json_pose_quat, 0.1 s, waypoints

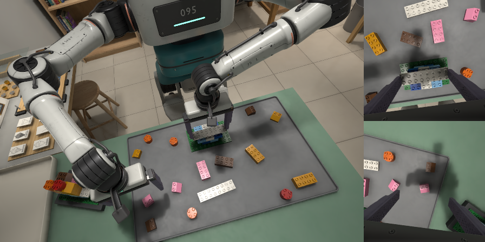R 559 -288 881, 0 -1 -100, 12 -99 0, 128. L 396 -19 865, 0 0 -100, 1 -100 0, 120. Base. Camera 718 -96 1470, -54 -1 -84, 21 97 -15
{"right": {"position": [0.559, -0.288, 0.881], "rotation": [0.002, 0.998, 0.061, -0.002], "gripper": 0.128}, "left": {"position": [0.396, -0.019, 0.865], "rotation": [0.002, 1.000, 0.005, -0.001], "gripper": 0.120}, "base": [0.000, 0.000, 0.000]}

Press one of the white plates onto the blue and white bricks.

{"right": {"position": [0.559, -0.288, 0.882], "rotation": [0.002, 0.998, 0.062, -0.002]}, "left": {"position": [0.397, -0.019, 0.860], "rotation": [0.000, 1.000, 0.004, 0.001], "gripper": 0.111}}
